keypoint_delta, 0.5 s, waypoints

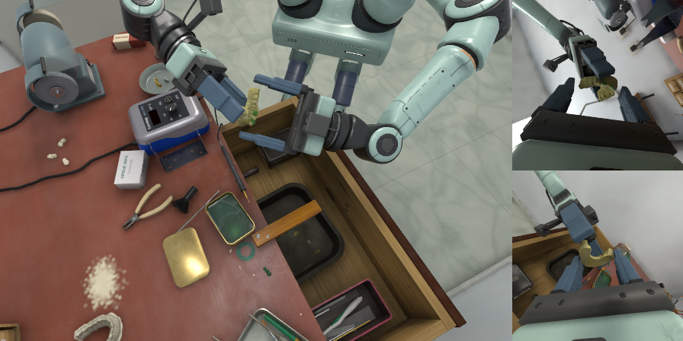R -43 383 300, 69 35 -63, -23 -73 -64, 57. L -19 379 300, -94 -30 14, -29 54 -79, 81. Camera 1343, -4 90 44, 100 4 0

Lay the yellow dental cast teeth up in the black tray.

R500500500499497497501503503 L499500500501497504498502497
